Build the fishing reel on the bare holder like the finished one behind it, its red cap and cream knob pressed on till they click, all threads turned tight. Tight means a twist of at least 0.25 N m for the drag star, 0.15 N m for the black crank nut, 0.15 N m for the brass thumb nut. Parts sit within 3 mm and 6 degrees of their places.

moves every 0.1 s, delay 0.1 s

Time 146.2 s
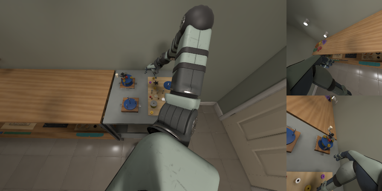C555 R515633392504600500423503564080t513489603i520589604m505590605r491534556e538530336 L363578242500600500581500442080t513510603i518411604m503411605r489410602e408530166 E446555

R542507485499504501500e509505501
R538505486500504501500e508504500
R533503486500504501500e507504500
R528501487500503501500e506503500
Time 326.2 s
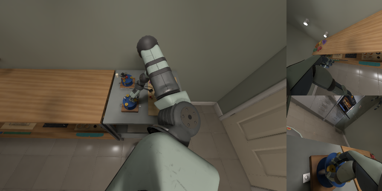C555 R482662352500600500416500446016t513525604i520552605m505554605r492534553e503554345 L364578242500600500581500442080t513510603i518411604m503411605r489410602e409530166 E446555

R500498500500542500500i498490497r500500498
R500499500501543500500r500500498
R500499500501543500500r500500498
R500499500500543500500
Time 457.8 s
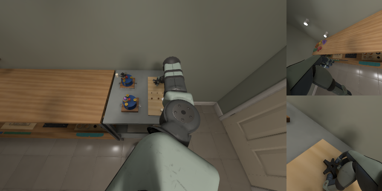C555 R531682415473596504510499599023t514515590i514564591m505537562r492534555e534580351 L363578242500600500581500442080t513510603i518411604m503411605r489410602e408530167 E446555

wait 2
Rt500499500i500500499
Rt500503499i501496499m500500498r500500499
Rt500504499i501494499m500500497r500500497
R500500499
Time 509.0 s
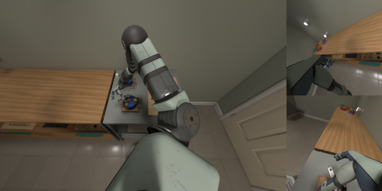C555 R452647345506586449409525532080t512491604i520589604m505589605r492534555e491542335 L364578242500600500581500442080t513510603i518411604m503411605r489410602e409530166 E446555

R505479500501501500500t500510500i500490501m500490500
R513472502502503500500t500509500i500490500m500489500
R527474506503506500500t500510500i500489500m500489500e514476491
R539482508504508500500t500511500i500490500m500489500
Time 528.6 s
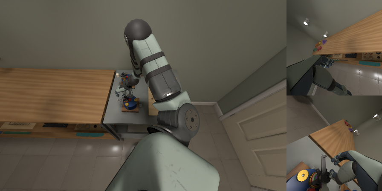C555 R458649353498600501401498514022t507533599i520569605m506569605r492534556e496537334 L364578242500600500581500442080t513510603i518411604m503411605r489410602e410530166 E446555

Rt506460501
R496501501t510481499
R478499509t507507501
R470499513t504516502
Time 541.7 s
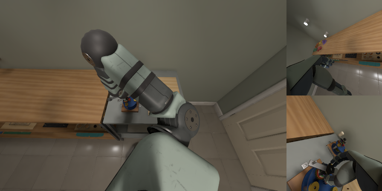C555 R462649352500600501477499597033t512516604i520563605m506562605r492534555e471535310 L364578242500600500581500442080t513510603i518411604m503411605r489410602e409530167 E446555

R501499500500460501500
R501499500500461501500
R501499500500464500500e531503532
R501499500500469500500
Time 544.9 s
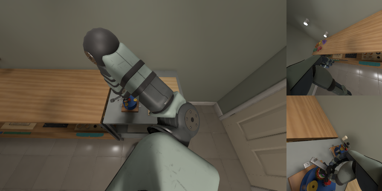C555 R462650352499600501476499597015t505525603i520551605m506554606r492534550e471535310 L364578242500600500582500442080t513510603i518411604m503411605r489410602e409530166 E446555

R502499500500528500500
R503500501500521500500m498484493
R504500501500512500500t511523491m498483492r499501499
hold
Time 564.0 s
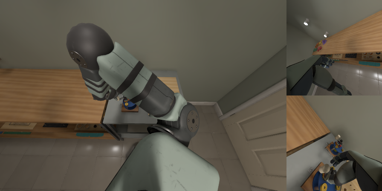C555 R451640345500600501502499600032t513518604i520562605m506562605r492534555e471529301 L364578242500600500582500442080t513510603i518411604m503411605r489410602e409530167 E446555

hold
hold
hold
hold
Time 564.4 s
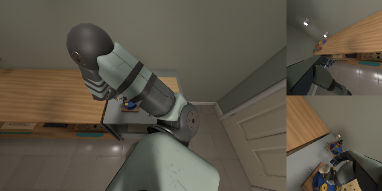C555 R451640345500600501502499600033t513517604i520562605m506562605r492534555e471529301 L364578242500600500581500442080t513510603i518411604m503411605r489410602e409530166 E446555

hold
R501502501
R501505501
R500509502
R500511504
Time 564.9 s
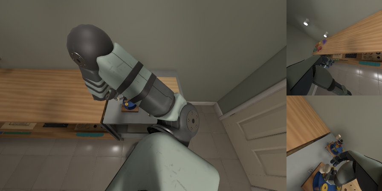C555 R451641346500600501502499600033t513517604i520562605m506562605r492534555e470530301 L364578242500600500581500442080t513510603i518411604m503411605r489410602e409530167 E446555

R500511504
R500508503
hold
R501501500
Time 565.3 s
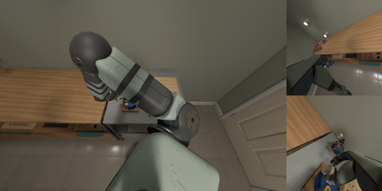C555 R450645347500600501502499600033t513517604i520562605m506562605r492534555e468534303 L364578242500600500581500442080t513510603i518411604m503411605r489410602e409530166 E446555

hold
hold
Rt500502500i500498500m499498500
Rt500505500i500495500m499495500
Rt500505500m500495500
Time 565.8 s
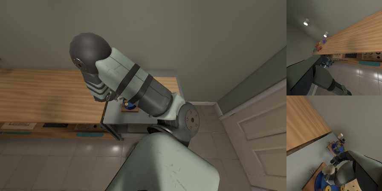C555 R450646347500600501502499600033t513517604i520562605m506562605r492534555e468534303 L364578242500600500581500442080t513510603i518411604m503411605r489410602e409530167 E446555

Rt500505500i500495500m500495500
Rt500504500i500495500m500495500
Rt500499500i500495500m500495500
Rt500501500i500499500m500499500
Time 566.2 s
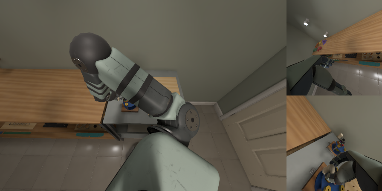C555 R450646347500600501502499600022t513522605i520556605m505556606r492534555e468534303 L364578242500600500581500442080t513510603i518411604m503411605r489410602e409530167 E446555

Rt500504499m500499499r500500499
Rr500500498
Rt500505499i499498499m500498499
hold
Rr500500499
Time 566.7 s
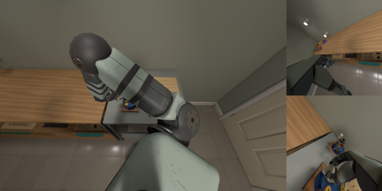C555 R450646347500600501502499600021t513522604i520555605m505555605r492534553e468534303 L364578242500600500581500442080t513510603i518411604m503411605r489410602e409530166 E446555

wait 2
R502498500
R502497500
R501496500
R501495500
hold
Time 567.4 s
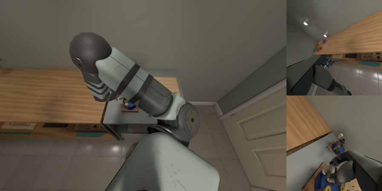C555 R450645347500600501502499600021t513522604i520556605m505556606r492534553e468534303 L364578242500600500581500442080t513510603i518411604m503411605r489410602e409530166 E446555

hold
hold
hold
hold
hold
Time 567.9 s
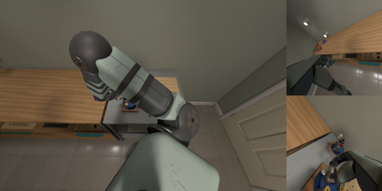C555 R450644347500600501502499600021t512522605i520555605m505555606r492534553e469533303 L364578242500600500581500442080t513510603i518411604m503411605r489410602e409530166 E446555

hold
Rt500502500i500499500m500499500
Rt500499500i500499500m500499500
Ri500501500m500501500
Rt500499500
Rt500499500i500502500m500502500
Rt500498500i500502500m500502500
Rt500495500i500505500m500505500
Rm500505500r500500501
Ri500504500r500500502
hold
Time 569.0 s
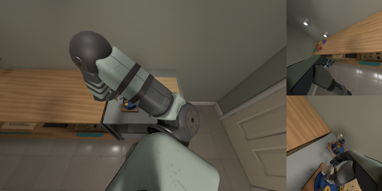C555 R450644347500600501502499600030t512518605i520560605m505560605r492534553e469533303 L364578242500600500581500442080t513510603i518411604m503411605r489410602e409530166 E446555

Rr500500502
hold
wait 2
R502501500500491501500t501503500i500499500m500498500
R502503500500481501500t501510499i500496500m500495499r500500499
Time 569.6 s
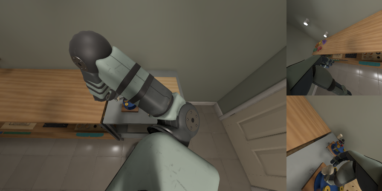C555 R450644347499600501501499600033t512516604i520562605m505562606r492534556e469533303 L364578242500600500581500442080t513510603i518411604m503411605r489410602e409530166 E446555

R502502500500471500500t500502500i500499500m500499500r499500500
R501501500500464500500t500498500r499500500
R501500501500467500500i500501500r500500501
R502499501500475500500
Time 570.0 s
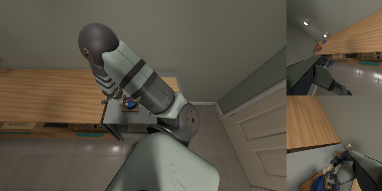C555 R450645347499600501459499591028t513519604i520561605m505560605r491534555e473531308 L364578242500600500581500442080t513510603i518411604m503411605r489410602e409530167 E446555

R501499500500486500500
hold
R501500499
hold
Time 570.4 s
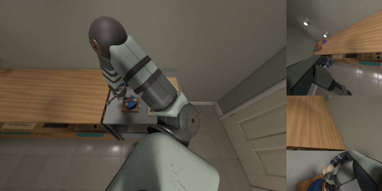C555 R450645347499600501444499583030t513518604i520561605m505560605r492534556e477530313 L364578242500600500581500442080t513510603i518411604m503411605r489410602e409530166 E446555

hold
hold
R503499499
R503499497
R504500495
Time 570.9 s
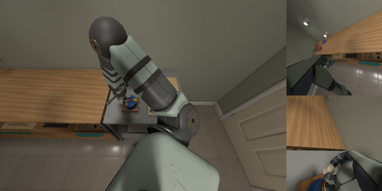C555 R450645347499600501444499583030t513518604i520561605m505560605r492534556e477530313 L364578242500600500581500442080t513510603i518411604m503411605r489410602e409530166 E446555

R505500494
R505500493
R506500492i500498500
R506500492m500497499
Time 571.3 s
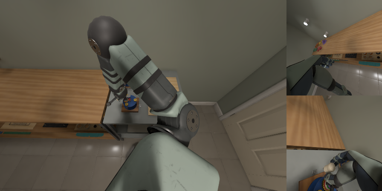C555 R451645345499600501444498583033t513518604i520563606m505563606r492534556e477530312 L364578242500600500581500442080t513510603i518411604m503411605r489410602e409530166 E446555

R506500492i500494499m500494498
Ri499492499m500492498
Ri499490499m500490498
Ri498489499m500489497
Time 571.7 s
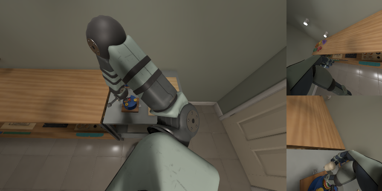C555 R452645343499600502444498583037t513517604i521567606m505567606r492534556e477529311 L364578242500600500581500442080t513510603i518411604m503411605r489410602e409530165 E446555

R505501494i498487498m500488497
Ri498486498m500487497
Ri499485497m500486496
Ri498485497m500485496
R505501493i498484497m500484496
Ri498484497m499484495
Ri498483497m499484495
Rm500484495
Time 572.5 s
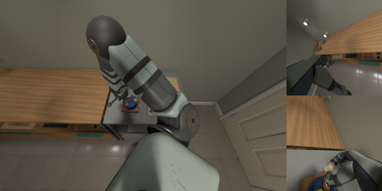C555 R452645344498600502444497583034t513517604i521564606m505564606r492534556e477529310 L364578242500600500581500442080t513510603i518411604m503411605r489410602e410530165 E446555

Ri498483496m500484495
R507501491
Ri497484496
R507501491
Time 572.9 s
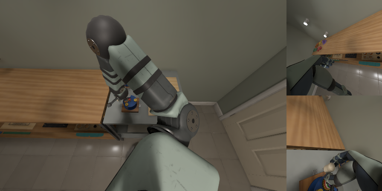C555 R453645343498600502444497583031t513517604i521561605m505561605r492534556e477529310 L364578242500600500581500442080t513510603i518411604m503411605r489410602e410530165 E446555

R508502491
R508502491
hold
Rm501487495
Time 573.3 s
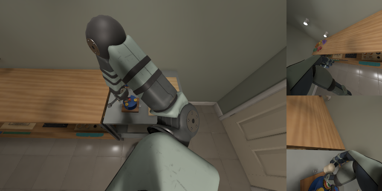C555 R453645343498600502444497583030t513517604i520560605m505560605r492534556e477529310 L364578242500600500581500442080t513510603i518411604m503411605r489410602e410530165 E446555

Ri498487496
Ri498488496
hold
hold
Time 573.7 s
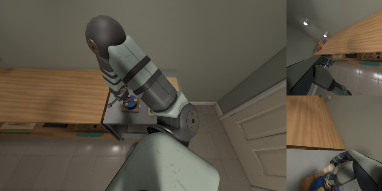C555 R453645343498600502444497583029t513518604i520558605m506560605r492534556e477529310 L364578242500600500581500442080t513510603i518411604m503411605r489410602e410530165 E446555

Ri497490497
Rm499488496
Ri498490498
Ri498490498m500488497
Rt500498500i498493498m500491497
R506501495t500497500i498494498m500492497
R505502497i498495498m500492497
R503502500i498495499m501492497
R501501502m501493498
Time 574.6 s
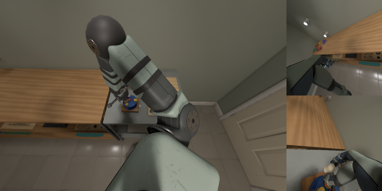C555 R453645343498600501444498583032t513515604i519560605m505561605r492534556e477529311 L364578242500600500581500442080t513510603i518411604m503411605r489410602e410530166 E446555

R500501503i499497499m500494498
R500501503i500498500m500497499
R500501502i501500500
Ri501501500m500501500
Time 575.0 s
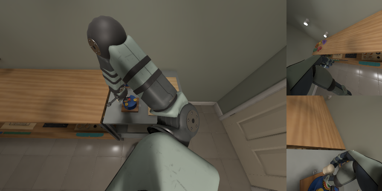C555 R452645345499600501444499583030t513515604i518558604m506557603r492534556e477530312 L364578242500600500581500442080t513510603i518411604m503411605r489410602e409530166 E446555

Ri501504501m500502501
Ri501505501m500504501
R501499500m500505502
Rm500505501
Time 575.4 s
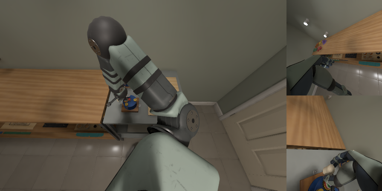C555 R451645345499600501444499583033t513515604i519562605m506559604r492534556e477530312 L364578242500600500581500442080t513510603i518411604m503411605r489410602e409530166 E446555

hold
hold
hold
R501495500t500497500i500504500m499503500
R501488500t500494500i500507500m499507500
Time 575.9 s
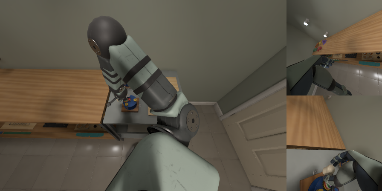C555 R451645345499600501444499583036t513515604i520563605m506564605r492534556e477530312 L364578242500600500581500442080t513510603i518411604m503411605r489410602e409530166 E446555

R502477499500501500500t500491500i500510500m500510500
R503468497500503500500t500489500i500511500m500511500
R504463492500508500500t500488500i500511500m500511500
R505462488500513500500t500492500
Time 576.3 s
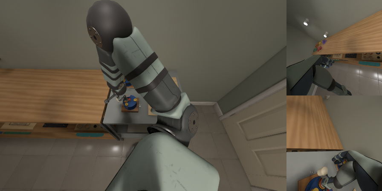C555 R452635344499600501447499585058t512504605i520575605m505575605r492534556e481523308 L364578242500600500581500442080t513510603i518411604m503411605r489410602e409530166 E446555

R507465484500518500500
R507470482500520500500
R506479486500516500500
R505487491500510500500e506493486
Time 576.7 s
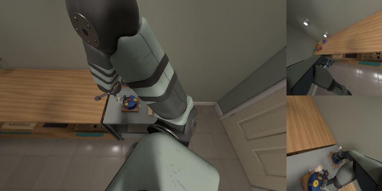C555 R454621338499600501470499595070t512498604i520580605m505581605r492534556e485513292 L364578242500600500582500442080t513510603i518411604m503411605r489410602e409530167 E446555

R503494497500505500500
R502498500
hold
hold
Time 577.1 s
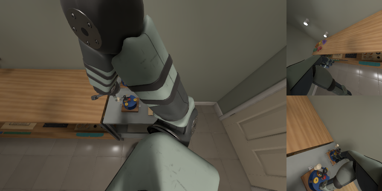C555 R455619336499600501476499597070t512498604i520580605m505581605r492534556e487511288 L364578242500600500581500442080t513510603i518411604m503411605r489410602e409530167 E446555

hold
hold
hold
hold
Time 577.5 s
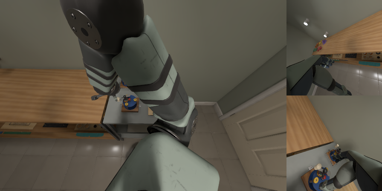C555 R455619336499600501476499597070t512498604i520580605m505581605r492534556e487511288 L364578242500600500581500442080t513510603i518411604m503411605r489410602e409530167 E446555

hold
hold
hold
hold
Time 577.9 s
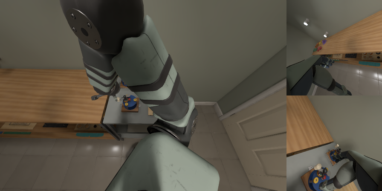C555 R455619336499600501476499597070t512498604i520580605m505581605r492534556e487511288 L364578242500600500581500442080t513510603i518411604m503411605r489410602e409530167 E446555

hold
hold
hold
hold
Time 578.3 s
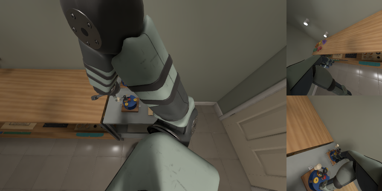C555 R455619336499600501476499597070t512498604i520580605m505581605r492534556e487511288 L364578242500600500581500442080t513510603i518411604m503411605r489410602e409530167 E446555

done
